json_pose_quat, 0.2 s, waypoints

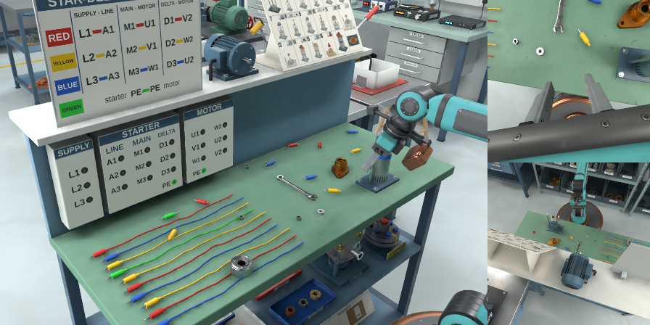R 417 97 165, 38 17 -91, 42 -91 1, 45. Base. Camera -304 1097 811, 70 -53 -48, -60 -80 2
{"arm": {"position": [0.417, 0.097, 0.165], "rotation": [0.041, -0.954, -0.208, -0.210], "gripper": 0.045}, "base": [0.000, 0.000, 0.000]}

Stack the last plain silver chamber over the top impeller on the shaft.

{"arm": {"position": [0.413, 0.211, 0.142], "rotation": [0.072, -0.922, -0.322, -0.205], "gripper": 0.051}, "base": [0.000, 0.001, 0.000]}
